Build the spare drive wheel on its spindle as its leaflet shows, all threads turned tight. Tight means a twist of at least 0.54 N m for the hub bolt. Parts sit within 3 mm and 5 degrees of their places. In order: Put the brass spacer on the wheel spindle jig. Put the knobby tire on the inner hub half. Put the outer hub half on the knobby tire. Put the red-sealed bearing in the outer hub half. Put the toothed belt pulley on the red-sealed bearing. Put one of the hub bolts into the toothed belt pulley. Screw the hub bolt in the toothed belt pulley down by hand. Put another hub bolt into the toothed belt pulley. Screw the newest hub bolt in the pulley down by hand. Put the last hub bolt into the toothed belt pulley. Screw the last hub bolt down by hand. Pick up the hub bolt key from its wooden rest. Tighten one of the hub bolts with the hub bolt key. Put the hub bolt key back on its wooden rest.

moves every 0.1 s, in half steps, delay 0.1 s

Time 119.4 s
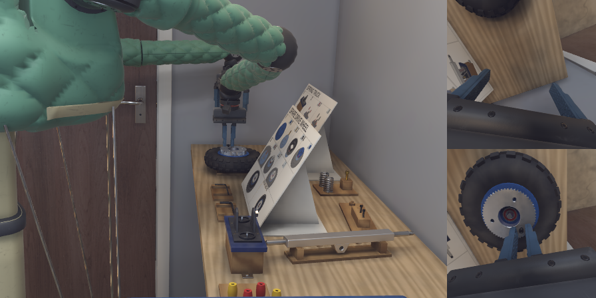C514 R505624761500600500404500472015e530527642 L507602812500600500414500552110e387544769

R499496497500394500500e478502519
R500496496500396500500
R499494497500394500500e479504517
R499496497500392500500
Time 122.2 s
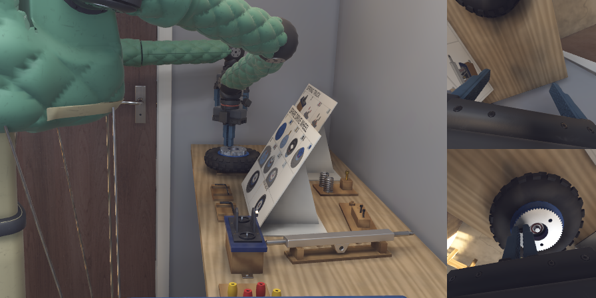C514 R505624761500600500573500431007e530523644 L507602812500600500415500552110e387545769

R497496497500602500500
R497496497500602500500
R497496497500600500500e479518513
R497496497500602500500
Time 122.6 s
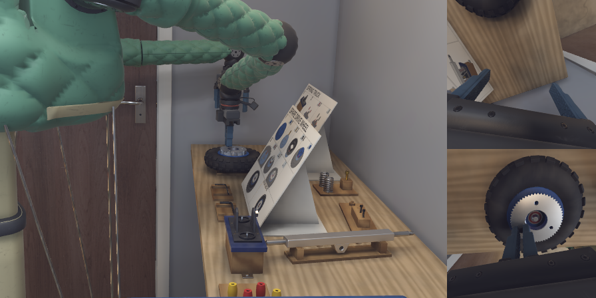C514 R505624761500600500503500400007e530525643 L508602812500600500415500552110e387545769

R497496497500600500500e477518512
R499496497500600500500
R499496497500602500500e477518512
R499496497500600500500
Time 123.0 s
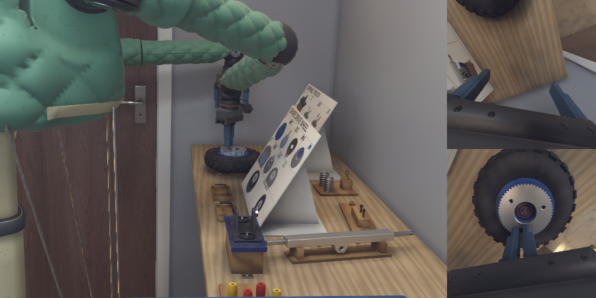C514 R505624761500600499432499427007e530526643 L507602812500600500414500552110e387544769

R499496497500600500500
R499496497503602499500e480520511
R499496497503602499500
R499496497500600500500e476518514
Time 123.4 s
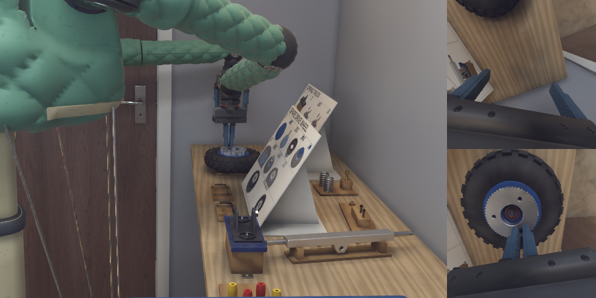C514 R505624761500600500400500494007e530528642 L508602812500600500414500552110e387544769

R499496497500600500500
R499496497500600500500e478518510
R499496497502602501500
R499496497502602501500e479518513
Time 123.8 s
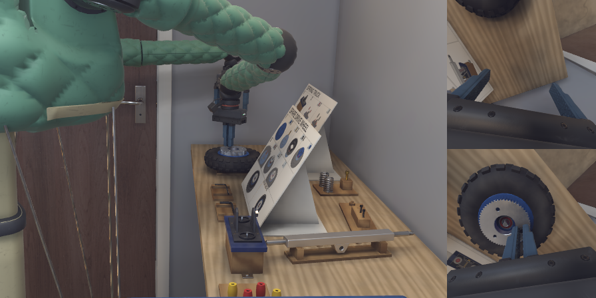C514 R505624761500600499425500566007e530530641 L507602812500600500414500552110e387544769

R499496497500600500500
R499496497500602500500
R499496497501602498500e477520512
R499496497501602498500
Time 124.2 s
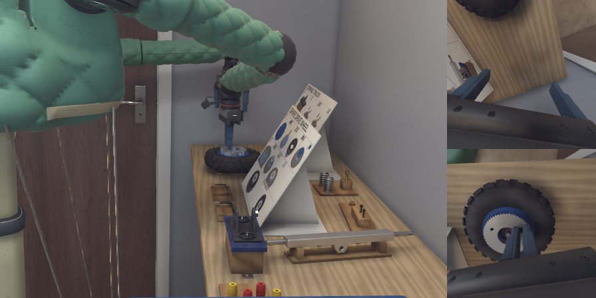C514 R505624761500600499492501600007e529532641 L507602812500600500414500552110e387545769

R499496497502600501500e479516513
R499496497502602501500
R499496497500594500510
R497496497500560500508
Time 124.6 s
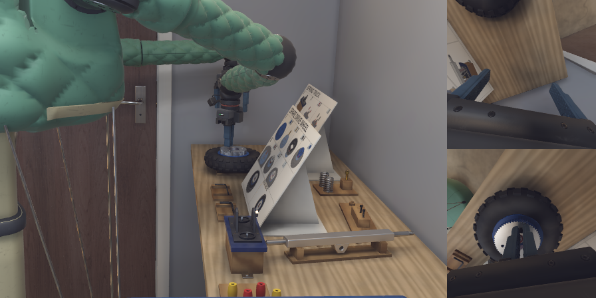C514 R505624761500600499564501577007e529535640 L507602812500600500414500552110e387544769

hold
hold
R502496496501492498500
R502496496501458498500e481498518
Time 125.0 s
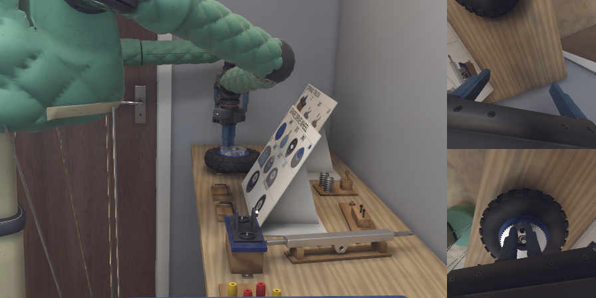C514 R505624761500600500575501566015e529535640 L507602812500600500414500552110e387544769

R499496497500420500500
R499496497500402500500e482492520
R499496497500400500500
R499494497499400502500e479498517
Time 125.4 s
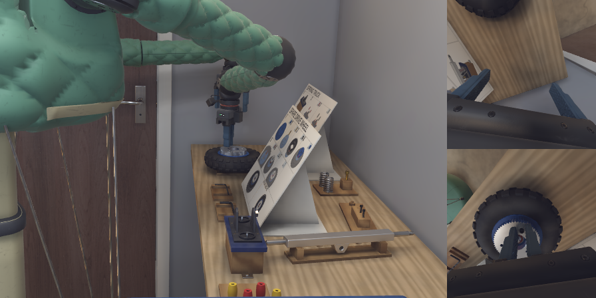C514 R505624762500600500525500597015e529532641 L507602812500600500415500552110e387545769

R500496496499400502500
R500496496500398500500e481496518
R500496496500400500500
R499494497500398500500e480496520
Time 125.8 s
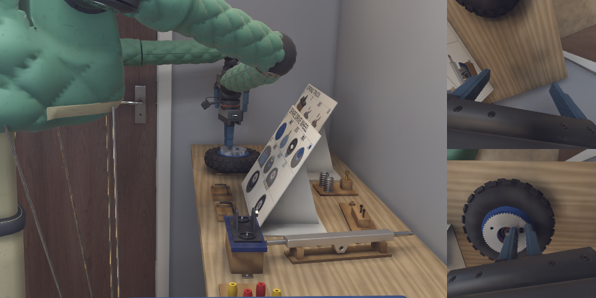C514 R505624761500600500450500587015e530530641 L507602812500600500414500552110e387545769

R499496497500402500500
R499496497500398500500e478500519
R497496497500398500500
R499496497500398500500e478500521
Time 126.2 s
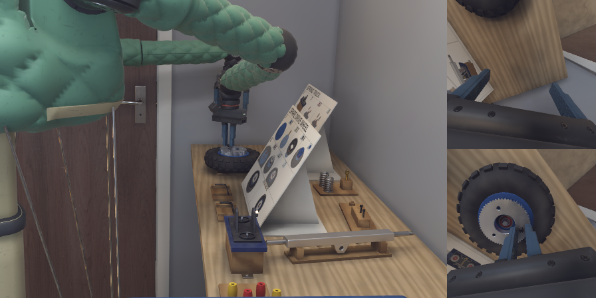C514 R505624761500600500404500528015e530528642 L507602812500600500414500552110e387544769

R499496497500400500500
R499494497500398500500
R498496495500400500500e479506517
R500498496500398500500
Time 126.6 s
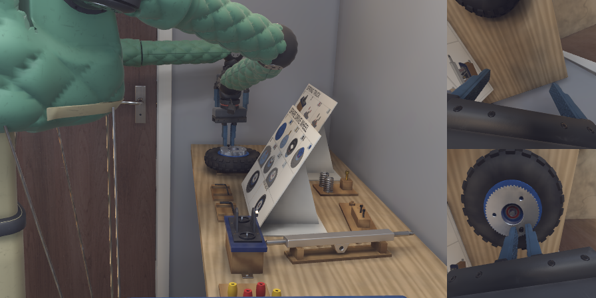C514 R505624761500600500412500453015e530526643 L507602812500600500414500552110e387545769

R499496497500400500500e477506518
R499496497500398500500
R499494497500400500500e479504517
R500496496500400500500
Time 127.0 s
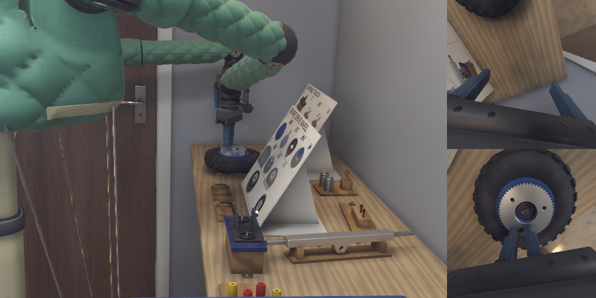C514 R505624761500600500469500405015e530525643 L507602812500600500414500552110e387545769

R499494497500398500500e478504519
R499498497500398500500
R499496497500400500500
R500496496500402500500e478512514
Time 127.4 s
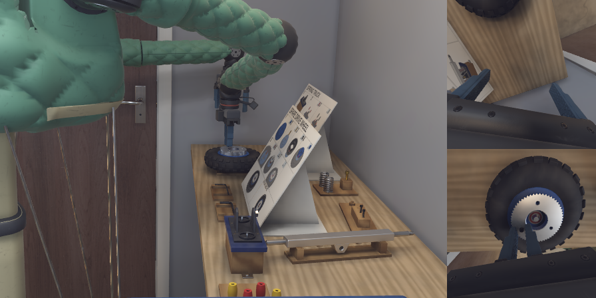C514 R505624762500600500544500410015e530524644 L507602812500600500414500552110e387545769

R500496496502408501500
R499496497502440501500
hold
hold
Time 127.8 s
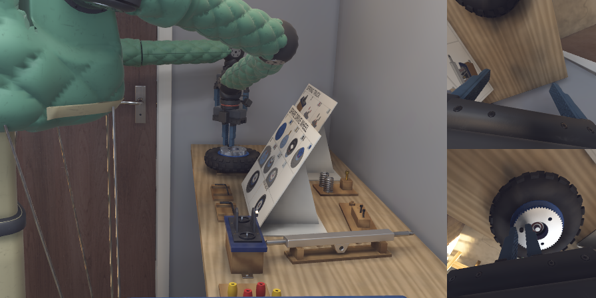C514 R505624761500600500584500446015e530524643 L507602812500600500414500552110e387544769

R499496497500500500485
Re477508516
hold
hold
